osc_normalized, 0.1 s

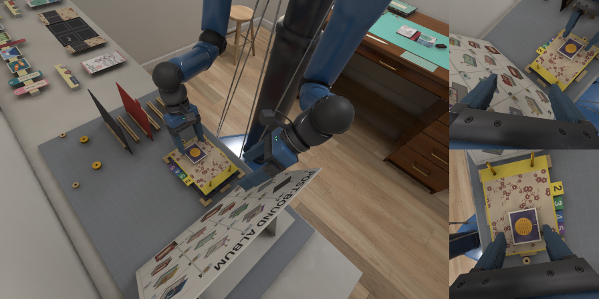R 412 39 82, 0 39 -92, 100 1 0, 66. L 399 255 198, 56 -32 -77, -76 -56 -32, 94. Base. Camera 651 391 670, -43 -37 -82, -74 67 8

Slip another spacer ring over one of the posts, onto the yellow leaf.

[-0.009, -0.081, -0.022, 0.167, -0.001, 0.000, 0.24, 0.000, 0.000, 0.000, 0.000, 0.000, 0.000, -0.99, 0.000, 0.000, 0.000]
